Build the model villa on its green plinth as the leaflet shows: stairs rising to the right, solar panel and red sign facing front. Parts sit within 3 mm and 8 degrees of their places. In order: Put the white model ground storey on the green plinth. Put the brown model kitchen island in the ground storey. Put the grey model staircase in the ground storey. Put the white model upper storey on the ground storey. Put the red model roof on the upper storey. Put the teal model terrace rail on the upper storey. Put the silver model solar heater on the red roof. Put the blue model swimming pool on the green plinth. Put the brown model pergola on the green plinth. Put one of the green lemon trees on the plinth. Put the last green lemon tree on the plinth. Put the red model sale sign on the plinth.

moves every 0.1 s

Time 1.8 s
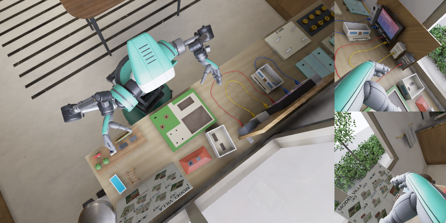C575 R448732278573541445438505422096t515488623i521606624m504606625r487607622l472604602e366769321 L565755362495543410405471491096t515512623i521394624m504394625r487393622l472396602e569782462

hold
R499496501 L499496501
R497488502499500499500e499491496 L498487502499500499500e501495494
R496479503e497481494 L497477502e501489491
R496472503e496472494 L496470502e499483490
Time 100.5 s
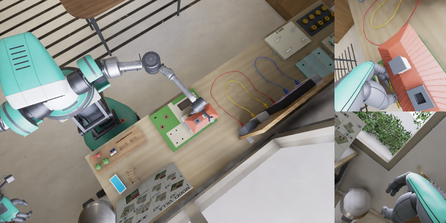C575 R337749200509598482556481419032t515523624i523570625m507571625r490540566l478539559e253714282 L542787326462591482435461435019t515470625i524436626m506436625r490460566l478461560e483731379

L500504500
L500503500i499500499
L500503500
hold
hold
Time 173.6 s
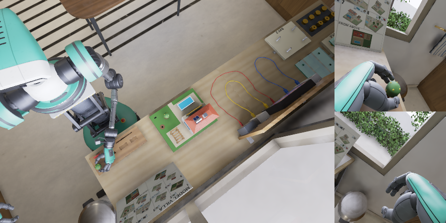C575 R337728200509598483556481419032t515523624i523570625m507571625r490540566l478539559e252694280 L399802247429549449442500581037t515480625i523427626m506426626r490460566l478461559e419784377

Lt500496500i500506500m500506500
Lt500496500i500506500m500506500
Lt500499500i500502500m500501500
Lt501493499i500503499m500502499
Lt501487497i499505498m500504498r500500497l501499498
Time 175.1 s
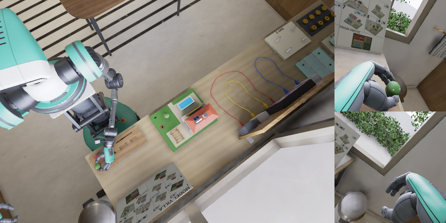C575 R336728200509598483556481419032t515523624i523570625m507571625r490540566l478539559e252694280 L401797249429550449442500581029t514476624i524433625m506432625r490459558l478460553e420784378

L535486520
L542491525500501501500t502485497r500499499l500499499
L547494528
L548496528
L548497528500501500500t502484496r499499499l500500499
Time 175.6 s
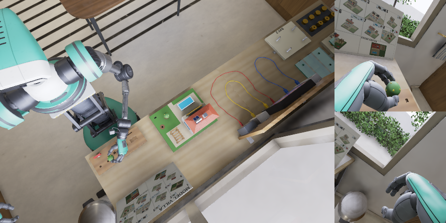C575 R337728200509598483556481419032t515523624i523570625m507571625r490540566l478539559e252694280 L422793261429549450442500582029t515477624i524433625m506432625r490458557l478458551e437777390

L547499528
L547499528
L547498528e518478521
L547497528
L546497529
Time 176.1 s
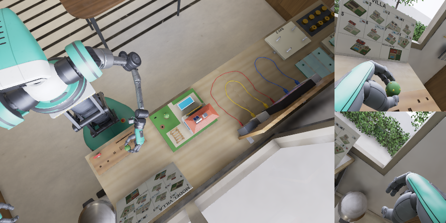C575 R337727200509598483556481419032t515523624i523570625m507571625r490540566l478539559e252694280 L447792275429549451443500582029t515476624i524433625m506432625r489457556l478458551e449765402

L545497529501501500500
L545497529
L545496529500501501500
L545497530
L545497531
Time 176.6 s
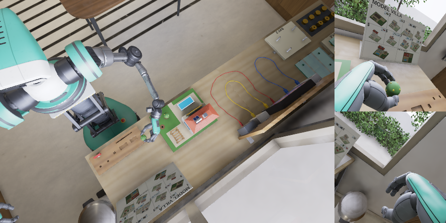C575 R337728200509598483556481419032t515523624i523570625m507571625r490540566l478539559e252694280 L470790290428549452444499583029t515476624i524433625m506432625r489457556l478458551e450761407

L544498531
L543499531
L542501529
L537506525
L528511520501501500500
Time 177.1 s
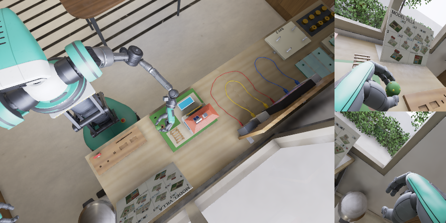C575 R337728200509598483556481419032t515523624i523570625m507571625r490540566l478539559e252694280 L492790305428549452444499583029t515476624i524433625m506432625r489457556l478458551e453759406

L516515511
L506515504
L500510500
L499504500
hold
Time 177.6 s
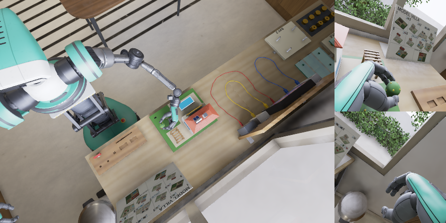C575 R337728200509598483556481419032t515523624i523570625m507571625r490540566l478539559e252694280 L496796308427549453445499583029t515476624i524433625m506432625r489457556l478458551e454760403

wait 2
L500500500
L500501500499499500500
L500503500
L499504500
L500504500
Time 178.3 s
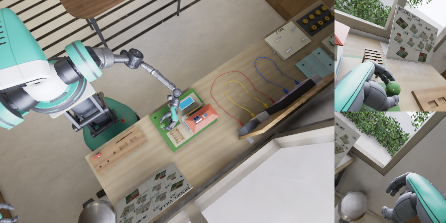C575 R337728200509598483556481419032t515523624i523570625m507571625r490540566l478539559e252694280 L496797308428549451444499583029t515476624i524433625m506432625r489457556l478458551e453761403

L500504500
L500504500
L500504500
L500504500
L500503500
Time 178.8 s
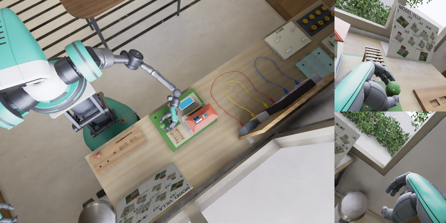C575 R337728200509598483556481419032t515523624i523570625m507571625r490540566l478539559e252694280 L496799308428549451444500583029t515476624i524433625m506432625r489457556l478458551e453762402

L500502500
L500501500
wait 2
Lt500492499i499505499m500503499
Lt499500500i500501500m500501500
Lt500501500i500499500m500499500
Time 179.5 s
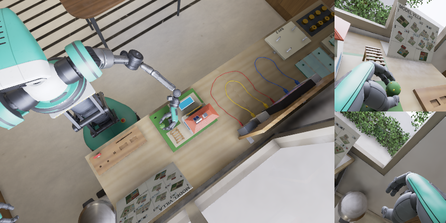C575 R337728200509598483556481419032t515523624i523570625m507571625r490540566l478539559e252694280 L496800308428549451444500583030t515478625i524432626m506432625r489457556l478458551e453762401

Lt500501500i500498500m500498500
Lt500501500i500497500m500497500
Lt500502500i500497500m500497500
Lt500505500i500493500m500494500r500500503l501501503
Lr500501504
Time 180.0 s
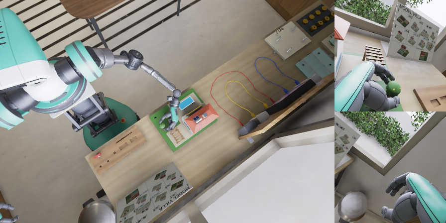C575 R337728200509598483556481419032t515523624i523570625m507571625r490540566l478539559e252694280 L496800308428549451444499583038t515481625i524427626m506428625r489457557l478459551e453762401

Lt500502500m500496500r500502507l501502506
Ll500501504
L501497501r500499503l500500503
L504492503r500500502l500500502
L508484505r500500502e507491506
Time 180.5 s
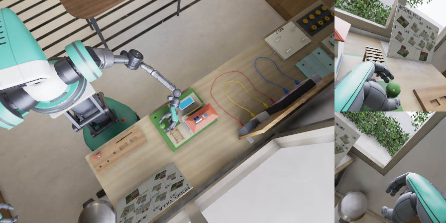C575 R337728200509598483556481419032t515523624i523570625m507571625r490540566l478539559e252694280 L497799308428549452444499583044t515483625i524423626m506424625r490459564l478460558e453761402

L511477507
L512475508l501500501
L510477507r500501501
L507485505
hold
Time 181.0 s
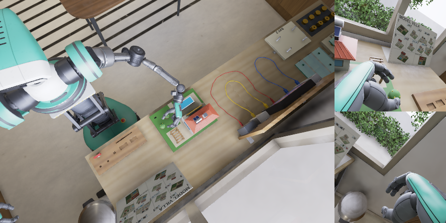C575 R337727200509598483556481419032t515523624i523570625m507571625r490540566l478539559e252694280 L502788312428549452444499583044t515483625i524423626m506424625r490460566l479461559e456756405

hold
hold
R505507501t500503501i500497500m500496500 L499492505
R511516503501500499500t500503500i500498500m500498500 L499482512501499500500
R518527506504499496500t500501500i500498500m500498500 L498471520501497500500
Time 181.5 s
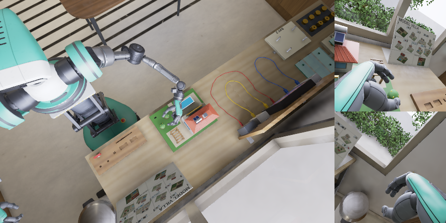C575 R340732200510598484556481419027t515526624i523568625m506568625r490540566l478539559e252695279 L502783315428550451443499582044t515483625i524423626m506424625r490460566l479461559e456755407

R523533508507499493500t500502500i500498500m500498500 L497463526501494500500
R526539511510498490500t500507499i500496499m500496499r500500499l501500499 L495457530502491500500
R527541515512498489500t500501500i500499500m500499500r499500500l501500500 L494454532502489500500
R526541519513498488500 L494454534502487500500
R526540523514498487500r500500501 L493454536503486500500
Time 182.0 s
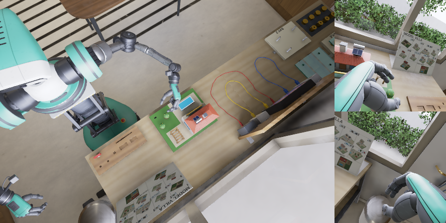C575 R354752208528596503555487418024t515528624i523566625m506566625r490540566l479539559e254701272 L499762331439552440428497570044t515483625i524423626m506424625r490460566l479461559e446749424

R526538526514498486500 L493455537503485499500
R525537528513498487500 L492456538503485499500e469495520
R525537530513498487500 L492457539503485499500e469495518
R524536531513498488500 L492457540503485499500e471497514
R524536532512499488500 L492458540503484498500e473498511
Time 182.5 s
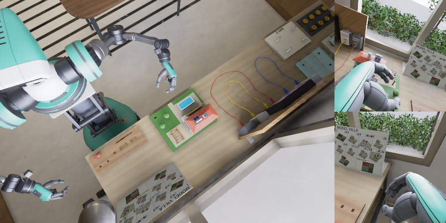C575 R366770223547585524556493418024t515527624i523566625m506566625r490540566l479539559e257708267 L496742348457557430413495550044t515483625i524423626m506424625r490460566l479461559e429747434

R524535533511499489500 L491459540503484498500e476499508
R524534534511498489500 L491460541502485498500e483506501
R523533535511498490500 L491460542502486498500e489507499
R523532536510499491500 L491460542502486498500
R523530538508499492500 L491461541502487499500
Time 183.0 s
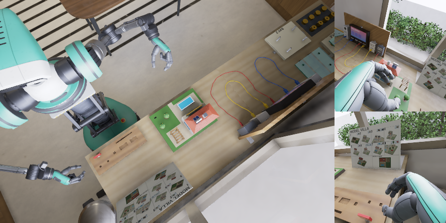C575 R381789243561567542558498418025t515527624i523566625m506566625r490540566l479539559e261721262 L492719371482563424402498522044t515483625i524423626m506424625r490460566l479461559e421748436

R521526537507499493500 L492464538501490499500
R518521533505499494500 L492468534501492499500
R513515525503500496500 L494475526501494499500
R509509518502500498500 L496483518501496499500
R504504509 L499491509
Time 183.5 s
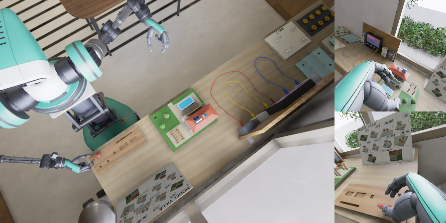C575 R388797258566559547558500419025t515527624i523566625m506566625r490540566l479539559e264738266 L490706384493565424400500509044t515483625i524423626m506424625r490460566l479461559e420744439

L500497503
R500501500
hold
R501501500
R503506502500500499500
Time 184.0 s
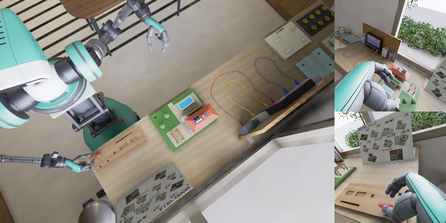C575 R388798258566559547558500419025t515527624i523566625m506566625r490540566l479539559e264739266 L490706384493565424400500510044t515483625i524423626m506424625r490460566l479461559e421744439

R506513505500501499500
R508518506
R508519506
R507517505
R506514504
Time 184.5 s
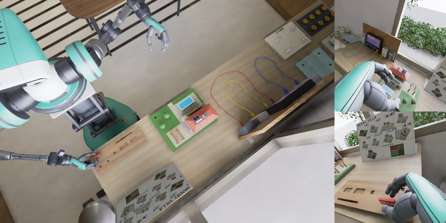C575 R392806261567558547558500418025t515527624i523566625m506566625r490540566l479539559e268749269 L490706385492565424400500510044t515483625i524423626m506424625r490460566l479461559e421744439

hold
R501502501
hold
Rt500503500i500497500m500497500
R500500500t500505500i500495500m500495500
Ri500495500m500495500
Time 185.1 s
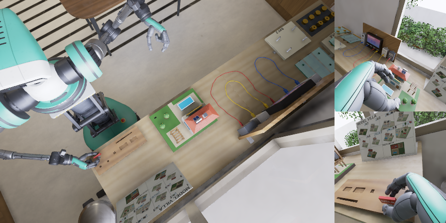C575 R393808261566558547558500418020t515529624i523564626m506564625r490540566l479539559e268751270 L490706385492565424400500510044t515483625i524423626m506424625r490460566l479461559e421744439

Rt500504500i500495500m500495500
Rt500504500i500495500m500495500
Rt500504500i500495500m500495500
Rt500504500i500494500m500494500
Rt500504500i500494500m500494500
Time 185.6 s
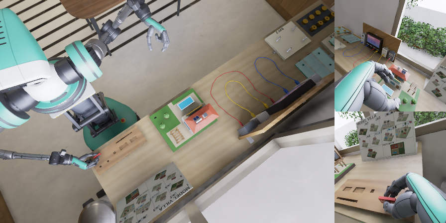C575 R393808261566558547558500418006t515535624i524556626m507556626r490540566l479539559e268751270 L490706384492565424400500510044t515483625i524423626m506424625r490460566l479461559e421744439

Rt499500500i500494500m500497500
Rt500505498i499498498m499498498r500500499
Rt501512496i499497498m499496497r500500497l500500498
Rt502517494i499496497m499494496
Rt502514495r500500497l501500497
